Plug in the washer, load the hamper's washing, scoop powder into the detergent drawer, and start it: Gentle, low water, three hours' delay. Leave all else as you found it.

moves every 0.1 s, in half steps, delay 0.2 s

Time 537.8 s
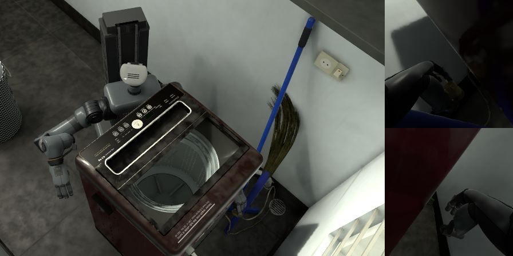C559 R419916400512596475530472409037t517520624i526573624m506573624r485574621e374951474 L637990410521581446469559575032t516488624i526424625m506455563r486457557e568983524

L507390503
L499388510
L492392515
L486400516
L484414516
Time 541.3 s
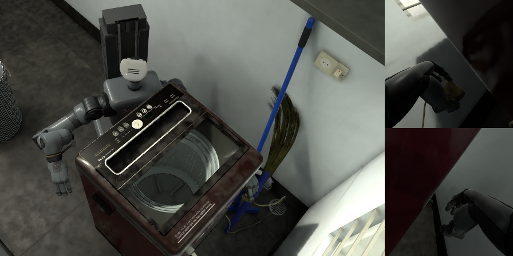C559 R419905400512596475530472409037t517520624i526573624m506573624r485574621e374940474 L635936414522581445469559575033t517488624i526424625m506455563r486457557e576963518

R500456500e500458500 L500454502e502458500
R498458500e500460500 L500458500e500458500
R500458500e500460500 L500458500e500458500
R500458500e500458500 L500458500e500458500
R500458500e500458500 L500458500e500458500
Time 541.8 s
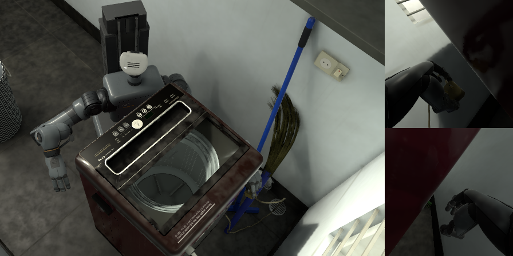C559 R419892400512596475530472409037t517520624i526573624m506573624r485574621e374927473 L635924414522581446469559575032t517488624i526424625m506455563r486457557e577951518

R500456500e500458500 L500456500e500458500
R500458502e500460502 L500458500e500458500
R500458502e500458502 L500458502e500458500
R500460500e500460502 L500458502e498458500
R500458500e500458500 L500456500e500458500
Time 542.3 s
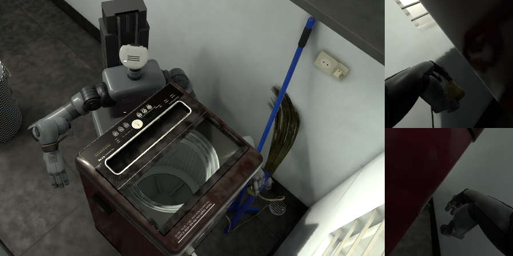C559 R419881400512596475530472409037t517520624i526573624m506573624r485574621e374916473 L635913414522581446469559575032t517488624i526424625m506455563r486457557e577940518

R500458500e500458500 L500458500e500458500
R498454500e500456500 L500454500e502458500
R498460500e500460502 L500458500e500460502
R500458500e500460500 L498458500e500460500
R500458500e500460500 L498458500e500460500
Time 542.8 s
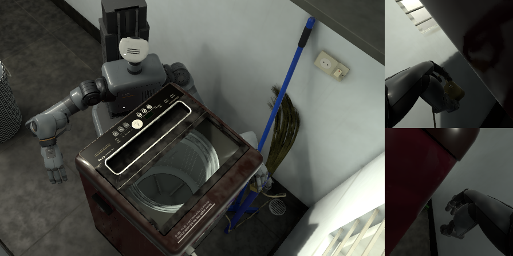C559 R419870400512596475530472409037t517520624i526573624m506573624r485574621e374905473 L635901414522581445469559575032t517488624i526424625m506455563r486457557e577928518

R500458500e500460500 L500456500e500458500
R500460500e500460502 L500458502e500458500
R500460500e500460502 L500460502e498460502
R500458502e500458500 L500458500e500458500
R500458502e500460500 L500456500e500458500
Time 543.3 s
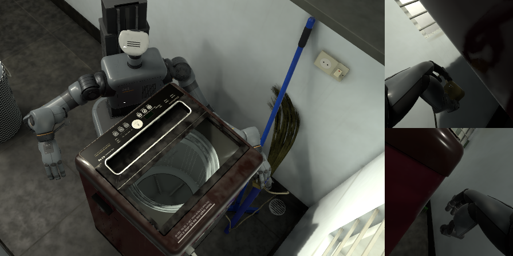C559 R419858400512596475530472409037t517520624i526573624m506573624r485574621e374893473 L635890414522581446469559575032t517488624i526424625m506455563r486457557e577917518

R500456500e500458500 L500454500e502458500
R500458500e500458500 L500458500e500460500
R500460500e500460502 L500460500e500460500
R500460500e500460502 L500460500e500460500
R500458500e500460500 L500456502e500458500
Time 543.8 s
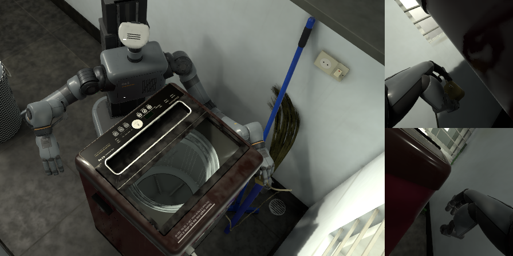C559 R419847400512596475530472409037t517520624i526573624m506573624r485574621e374882473 L635879414522581446469559575032t517488624i526424625m506455563r486457557e577906517

R500458500e500458500 L500456502e500458500
R498458500e500460500 L498458500e500458500
R498460500e500462502 L498460500t501478497e500460502
R500460500e500460500 L500458500e500458500
R500458502e500460500 L500456500e500458500
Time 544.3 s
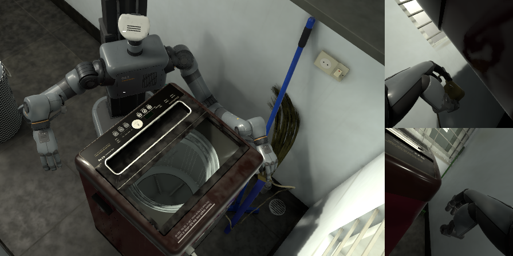C559 R419836400512596475530472409037t517520624i526573624m506573624r485574621e374871473 L635868414522581446469559575032t517488624i526424625m506455563r486457557e577895518

R500456502e500458500 L500456500e500458500
R500458500e500458500 L500458500t504478497e500458500
R500458500e500458500 L500458502e500458500
R500460500e500460502 L500458502e500460500
R500462500e500462502 L500460500e498460500
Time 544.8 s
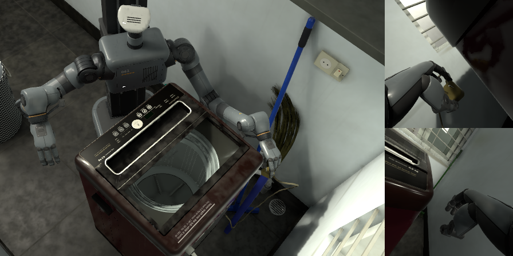C559 R419825400512596475530472409037t517520624i526573624m506573624r485574621e374860473 L635857414522581446469559575032t515488624i526424625m506455563r486457557e577884518

R500468500e501466506 L500466500e496462503
R500474500e501472506 L498474500e497468505
R500480502e501480504 L498482500e498480502
R498488500e500488500 L500486500e500488500
R498494500
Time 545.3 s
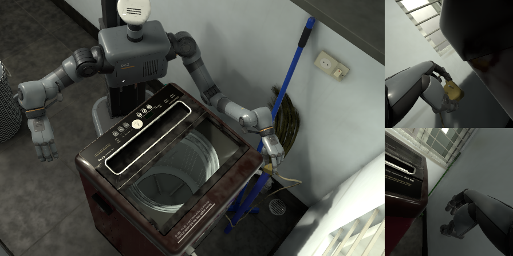C559 R419817400512596475530472409037t517520624i526573624m506573624r485574621e374852474 L635849414522581446469559575032t516488624i526424625m506455563r486457557e576875518

hold
hold
hold
R500498500
Lt505478497
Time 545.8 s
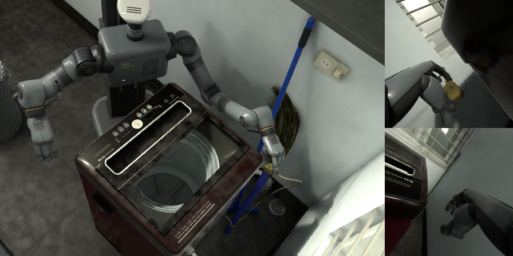C559 R419816400512596475530472409037t517520624i526573624m506573624r485574621e374851474 L635848414522581446469559575032t516488624i526424625m506455563r486457557e576874518

hold
R500494500 L500492500
R500484500e500484500 L500482500e500484500
R500472500e500472502 L498470500e500470502
R500462502e500462502 L498462502e498462502
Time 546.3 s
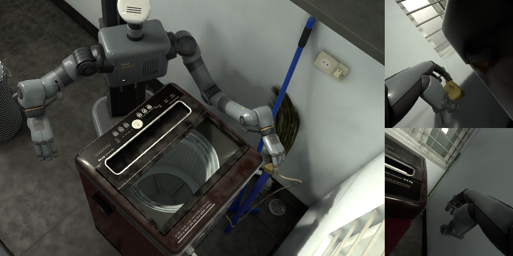C559 R419815400512596475530472409037t517520624i526573624m506573624r485574621e374850474 L635847414522581446469559575033t517488624i526424625m506455563r486457557e576873518

R498454502e500456498 L500454502e500458500
R500446500e499448494 L500444500e503452495
R500448500e499450496 L500446500e504454497
R500454502e500456498 L500454502e502456500
R498456502e500458500 L500458502e500458500
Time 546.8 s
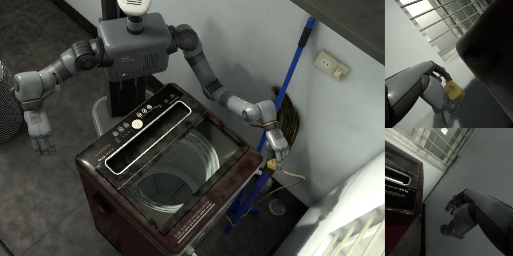C559 R419802400512596475530472409037t517520624i526573624m506573624r485574621e374837473 L635834414522581445469559575033t518488624i526424625m506455563r486457557e577861517

R500456500e500458500 L500456500e500458500
R500460500e500460502 L500458500e500458500
R500460500e500460502 L500458500t502478497e500458500
R500458500e500458500 L498458502e500458500
R500458500e500460500 L498458502e500460500
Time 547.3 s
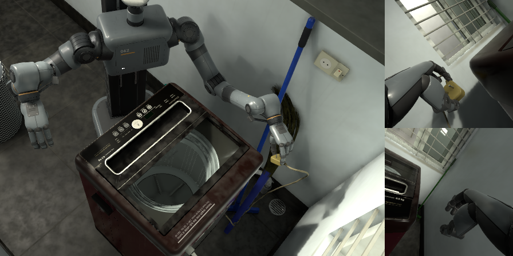C559 R419791400512596475530472409037t517520624i526573624m506573624r485574621e374826473 L635823414522581446469559575032t517488624i526424625m506455563r486457557e577850518

R500460500e500460500 L500458500e500460500
R498458500e500460500 L500458500e500458500
R498458500e500460502 L500458500e500458500
R500458502e500458500 L500456500e500458500
R500458502e500458500 L500456500e500458500
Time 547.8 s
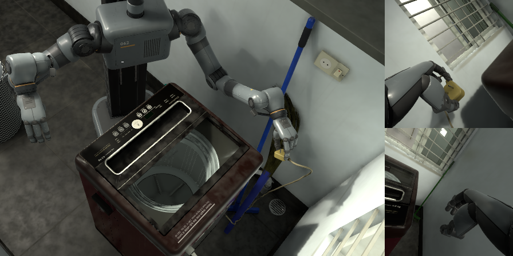C559 R419780400512596475530472409037t517520624i526573624m506573624r485574621e374815473 L635812414522581446469559575032t517488624i526424625m506455563r486457557e577839518

R500458500e500458500 L500456502e500458500
R500458500e500458500 L498458502e500458502
R500462500e500462502 L498460500e498460502
R500468502e501466506 L500466500e496462503
R500478502e501476506 L500478500e496472503
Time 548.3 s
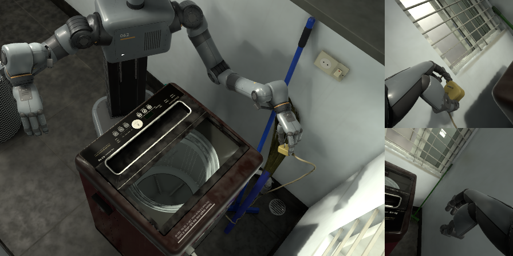C559 R419769400512596475530472409037t517520624i526573624m506573624r485574621e374804473 L635800414522581446469559575032t517488624i526424625m506455563r486457557e577827518

R498490500
L500496500
hold
R500496500
hold
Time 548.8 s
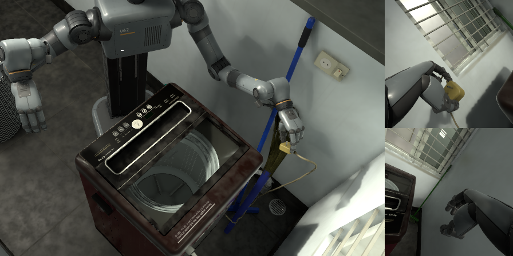C559 R419766400512596475530472409037t517520624i526573624m506573624r485574621e374801474 L635798414522581446469558575032t517488624i526424625m506455563r486457557e576824518

hold
hold
R526496496496496499500
R555490492492492499500
R583488488488488498500
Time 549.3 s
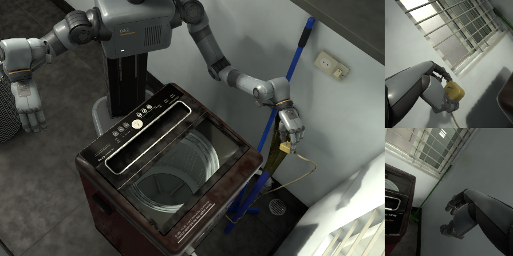C559 R421766400512596474531471409037t517520624i526573624m506573624r485574621e374801473 L635798414522581446469559575032t517488624i526424625m506455563r486457557e576824518

R599488488485484496500
R606490491481480495500
R606492495479478495500 L496500503498500500500
R607494499479474493500 L488504514494506501500
R607496501479472491500 L478508527488512504500
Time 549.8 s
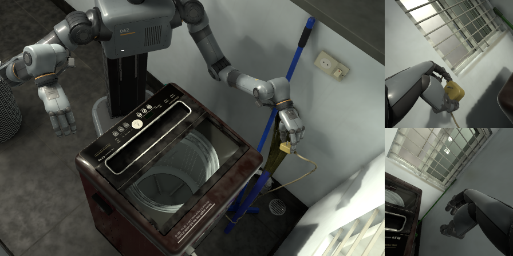C559 R447763396519591463543458420037t517520624i526573624m506573624r485574621e377797467 L635798414521581445469559575032t517488624i526424625m506455563r486457557e576824518

R604500503476470489500 L463512542485518508500
R600502506476470487500t500499500 L451512553484524512500
R594506509476470487500 L444504562484528516500
R590508509478470489500 L441494567488530518500
R589508512478468489500 L441486567493532521500
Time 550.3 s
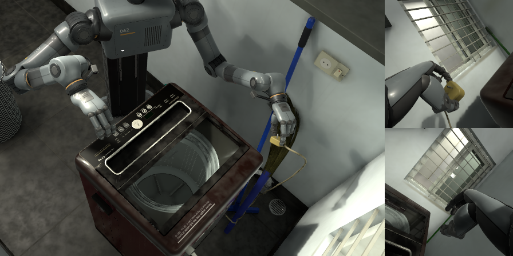C559 R475763397538580453557440444037t517520624i526573624m506573624r485574621e383801462 L624800425504574433477566572032t517488624i526424625m506455563r486457557e572832531

R585508514480468489500 L441478565499532522500
R583508518480468489500 L438470561504530526500
R582506521480468491500i500501500m500501500 L435464558508528525500e506496515
R580506525483466492500 L433458554510528527500
R579506527483466492500 L430454550514526526500
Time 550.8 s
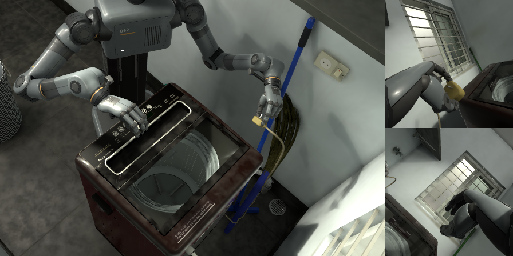C559 R499765401558567454563427474038t517520624i526573624m506574624r485574621e392807458 L607794442472571436483562576032t517488624i526424625m506455563r486457557e573834541

R579504529485466492500 L426450545518524526500
R577504531485466492500 L421448540520520525500
R577502531487464492500e530486469 L424450531520518525500
R577502531487464492500r500501500 L429456524517514522500
R579504533488464490500 L440462517515512518500
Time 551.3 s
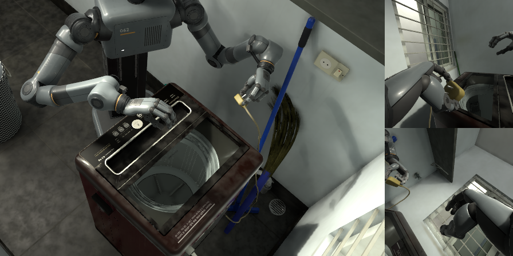C559 R521766409576556466561421506038t517520624i526574624m506574624r485574621e399805451 L586782454444569455486546588032t517488624i526424625m506455563r486457557e577831541

R580506537492466487500 L453470513512508514500
R579506543496466484500e566514481 L475484508507506507500
R575506548498466484500e583536490
R572504550499466482500e591546501
R565502547501466482500t500499500
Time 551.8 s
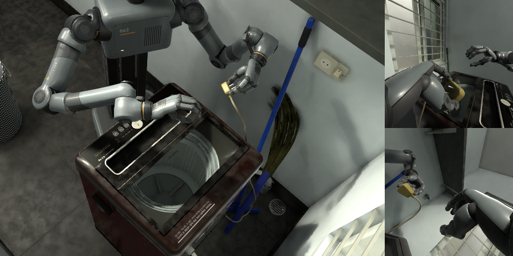C559 R542767421589544489545415528038t517520624i526574624m506574624r485575621e415806444 L576776457434567465488537592032t517488624i526424625m506455563r486457557e580829539

R557500542501468482500
R549498535502470484500
R542500526504474487500
R533500518505480489500
R518500510503488493500
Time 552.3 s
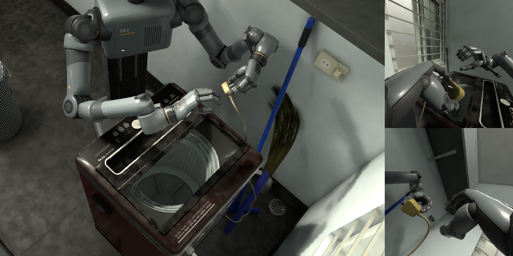C559 R558767432594529517522409536039t517519624i526574624m506574624r485575621e439815448 L576776457434567465488537592032t517488624i526424625m506455563r486457557e580829539

R505500503500496498500
hold
hold
hold
hold
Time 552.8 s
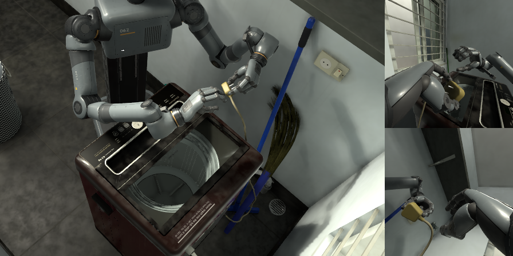C559 R560767434594526522517408536039t517519624i526574624m506574624r485575621e443816449 L576776457434567465488537592032t517488624i526424625m506455563r486457557e580829539

R515506504509498509500t500503500i500499500r500499500
R531510508521494519500t501510499i500496500m500498500r500497500
R540512509523492523500t500504500i500499500m500499500
R539514507523492523500t501513497i499493499m500495499r500497500
R540516509523494523500t500498500i500499500m500498500e514470484
R538514509523494521500t500504500i500498500e516470484
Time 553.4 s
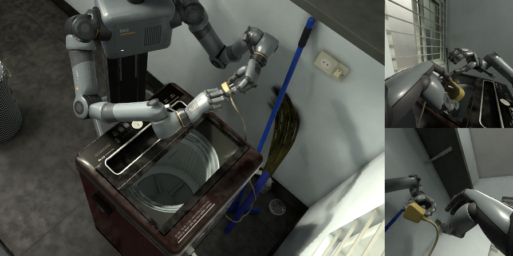C559 R566770435589535530528407525031t517525623i526572624m506573624r485572621e446811446 L576776457434567465488537592032t517488624i526424625m506455563r486457557e580829539

R532514510514496512500t499493502i500502501m500500501
R528512512
R524510511
R515506508
R507504505
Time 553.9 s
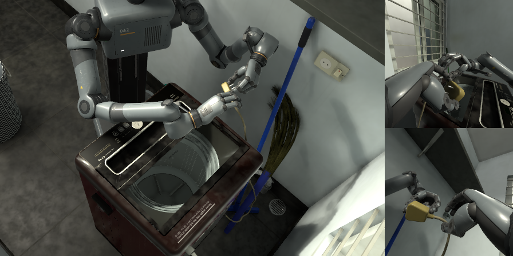C559 R575774438583541539539409514031t516524624i526571625m506571625r485571621e451807445 L576776457434567465488537592032t517488624i526424625m506455563r486457557e580829539

L498498500
hold
hold
Rt500505500i500496500m500497500r500497500
Rt500507500i499494500m500494500r500494500
Rt500507500i499494500
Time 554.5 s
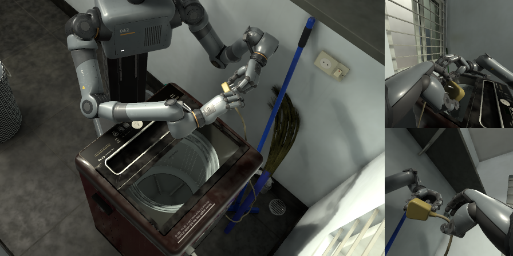C559 R577774439583541538539409514031t516523624i526571625m506571625r485571621e452807445 L576776457434567465488537592032t517488624i526424625m506455563r486457557e580829539

Rt500506500i499494500m500494500r501494500
Rt500506500i499494500m500494500r501494500
Rt500506500i499494500m500494500r501494500
Rt500507499i499493499m500494499r501494500
Rt500507499i499493499m500494499r501494500
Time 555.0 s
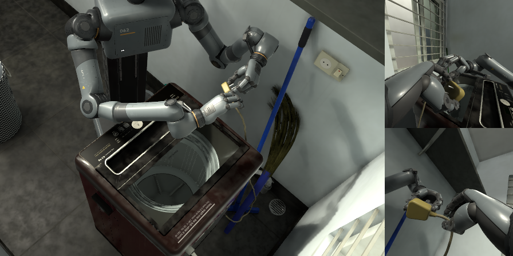C559 R577774439583541538539409514013t516532624i525561625m506561625r486561621e452807445 L576776457434567465488537592032t517488624i526424625m506455563r486457557e580829539

Rt500507499i499494500m500495500r501494500
Rt501506499i500496500m500495500r501494499
Rt501502499i499494499m500494499r501494499
Ri499493498m500493499r500495500 L498500500500500500500
Rm500493499
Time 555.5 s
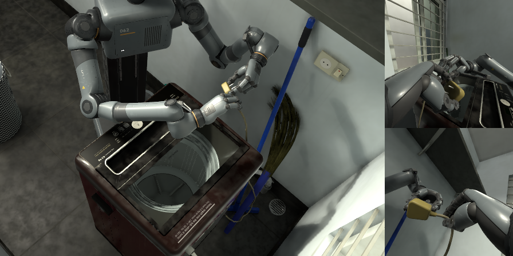C559 R577774439583541538539409514003t516535625i524554625m506555625r487552621e452807445 L576776457434567465488537592032t516488624i526424625m506455563r486457557e580829539

Rt501506498i500498499m500499499r500498500
Rt502521494i499491497m500496497
Rt504534486i499483492m500492495
Rt506541479i498477488m500488493
hold
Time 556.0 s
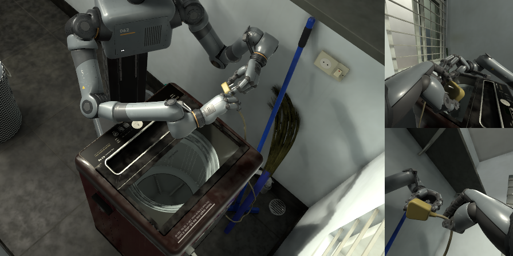C559 R577774439583541538539409514000t516535624i524551625m506553625r487548621e452807445 L576776457434567465488537592032t516488624i526424625m506455563r486457557e580829539

hold
hold
hold
hold
Lt503479497i498520496
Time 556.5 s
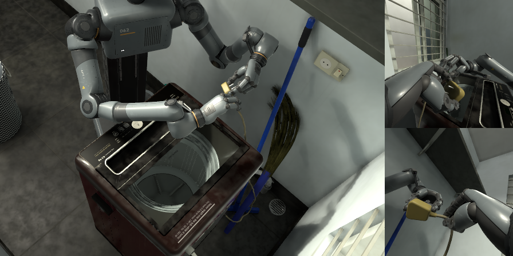C559 R577774439583541538539409514000t516536624i524551625m506553625r487548621e452807445 L576776457434567465488537592032t516488624i526424625m506455563r486457557e580829539

Lt501490499i499510498
Lt500501500i500501500
Li500499500
Lt500501500i500499500
Lt500501500i500498500
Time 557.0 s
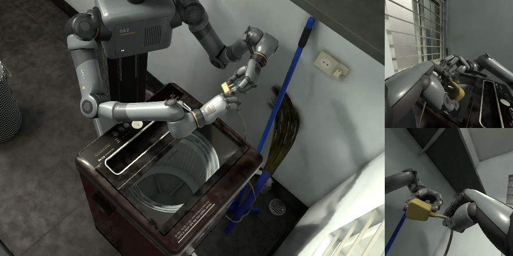C559 R577774439583541538539409514000t516536624i524551625m506553625r487548621e452807445 L576776457434567465488537592034t516490624i526423625m506455563r486457557e580829539

Ri498479489 Lt501506500i501491500m500501505r500502504
Lt500511500i501487500m500500506r500501505
Lt500508500i501489500m500500506r500501505
Lt500504500m500500506r500501505
Lm500501505r500501505
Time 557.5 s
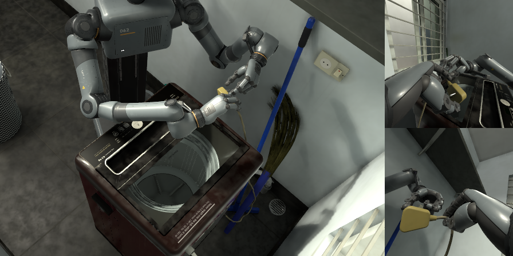C559 R577775439583541538539409514000t516536624i524551624m506553625r487548621e452807445 L576776457434567465488537592047t516498624i527412625m506455568r487458561e580829539

Lm500501504r500501504
hold
hold
L507492505t500501500i500498500m500500501
L518482510
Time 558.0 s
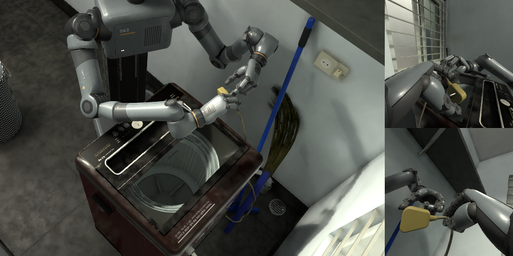C559 R577774439583541538538409514000t516536624i524551624m506553625r487548621e452807445 L576776457434567465488537592050t516500624i528409625m506457574r487460567e580829539

L526474512
L529470516
L531466518
L529468516
L505474505495502491500
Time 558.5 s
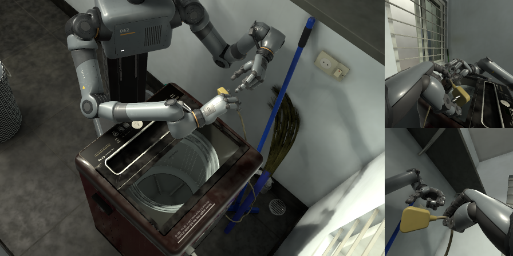C559 R577774439583541538538409514000t516536624i524551624m506553625r487548621e452807445 L582769460434567465488537592052t516501624i528407625m506456575r487460567e585824538

L477482493487506480500
L464482487484508474500e499496482
R498498500502500502500 L461480483484508470500
R504498501515498506500 L467478480481506468500
R512498502528496510500 L471478480479506469500
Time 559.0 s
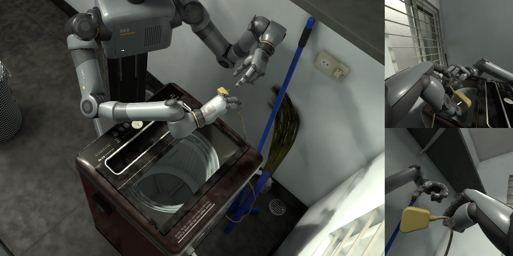C559 R577774439583541539539409514000t516536624i524551624m506553625r487548621e452807445 L578764459445574460500547588052t516501624i528407625m506456575r487460567e587821534

R517498504534496513500 L477478481482506470500
R517498506534496513500 L481476478482504470500
R515498504534496513500 L484476476481504468500
R515498504536494513500e505488495 L488476473483502468500
R515500506536494513500m500488494 L492478471483500468500
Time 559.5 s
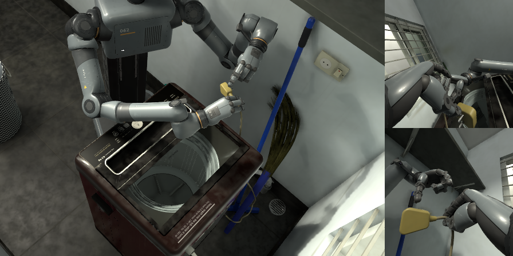C559 R581774440576537553549414489000t516536624i524551624m506553624r487548621e454805445 L573758452466579449520559578052t516501624i528407625m506456575r487460567e589817530

R515500504534496513500 L496478468483500468500
R515500506534496513500 L501478467485498468500
R515498504534496513500 L505478467485496466500
R515500506534496513500 L507480465487496465500
R515500506534496513500 L511482462487494467500
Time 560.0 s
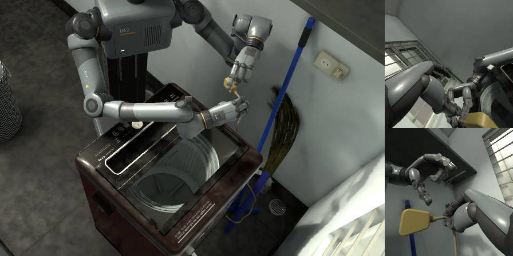C559 R585774442570526567560428465000t516536624i524550624m506553624r487548621e456803444 L574752443491578438538560570052t516501624i528407625m506456575r487460567e593810526

R515500504534496513500e505486495 L515482464489490467500
R515500504536496513500e507484493 L517484465489488467500
R515500506536496513500e507486495 L522486467491488467500
R515500506534494513500e508488497 L524488466491486467500
R515500506534494513500e507484495 L524488468491484467500
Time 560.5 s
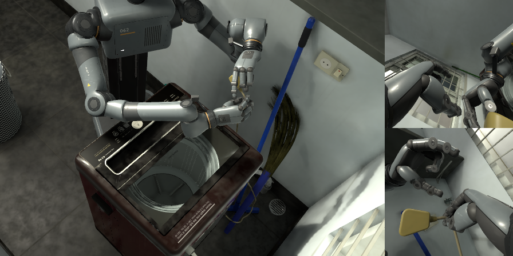C559 R589774444564510576569450448000t516536624i524550624m506553624r487548621e458800443 L579747433520570432549553569052t516501624i528407625m506456575r487460567e597803524

R515502506534496513500e505486495 L522490473494484469500
R515502508534496513500e505484495 L521488479496482468500
R515500508534496513500e507484495 L520488483497482468500
R515500508534496513500e507480493 L519488489499482468500
R515502506536494513500e507480495 L517490494502480469500
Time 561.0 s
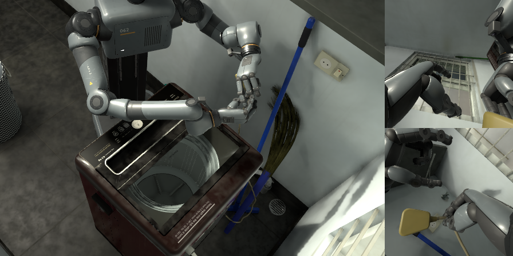C559 R593773445561493579576477440000t516536624i524550624m506553624r487548621e460796442 L586744426550556434552541575052t516501624i528407625m506456575r487460567e600796524

R513500506536494513500 L514488502502478469500
R513500508534496513500 L511488508504478471500
R513500508534496513500 L509486519506478473500
R513500508532496512500e508492501 L508484529509476475500
R509500505519496507500 L508484539511474476500
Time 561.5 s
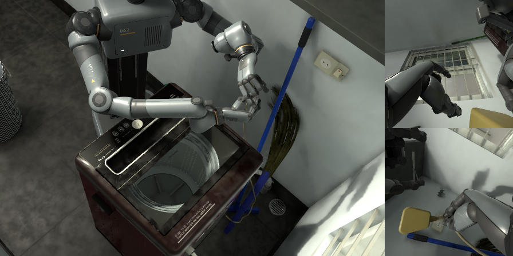C559 R597773447559474577580507441000t516536624i524550624m506553624r487548621e461791441 L591740428575541448545525586052t516501624i528407625m506456575r487460567e603788524

R503498504507498503500 L509486549513474478500
L508488557514474482500
L508490559514476484500
L506492558514480486500
L505496550513484490500
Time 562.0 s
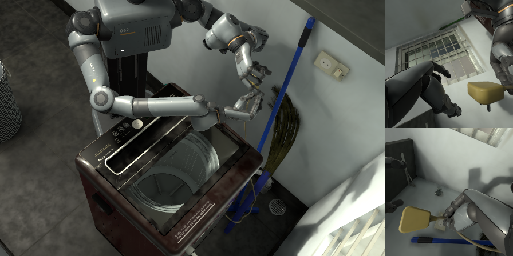C559 R598773448559470575581514443000t516536624i524550624m506553624r487548621e462791441 L594736442591529472527507596052t516501624i528407625m506456575r487460567e605779526

L504498530507490495500
L501500510
L500500500502498500500
hold
hold
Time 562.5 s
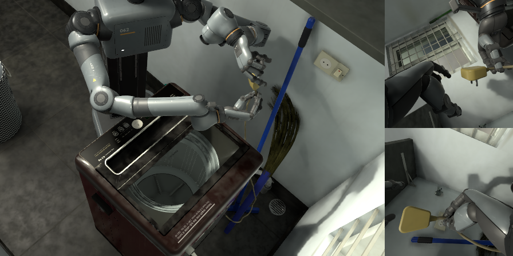C559 R598773448559470575581514443000t516536624i524550624m506553624r487548621e462791441 L595736449595526481519500598052t516501624i528407625m506456575r487460567e606776528

hold
hold
hold
R498498500 L498500500
hold
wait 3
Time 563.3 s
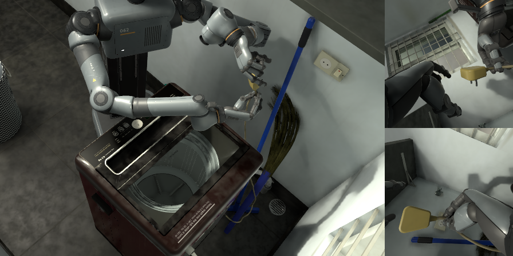C559 R598773448559470575581514443000t516536624i524550624m506553624r487548621e462791441 L595736449595526481519500598052t516501624i528407625m506456575r487460567e606776528

Li500499500
Lt501503500i500496500m500499511
Lt501507499i501491499m500486533
Lt500510499i501490499m500456546
Lt500509498i501492498m500442535
Lm500459515
Lm500475501
